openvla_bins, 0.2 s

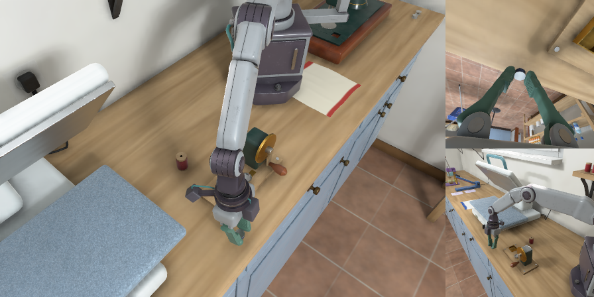R 36 174 721, 13 70 70, 50 -66 56, 19. Camera 1569, 0 -65 -76

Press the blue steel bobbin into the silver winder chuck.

129 98 124 130 98 92 36
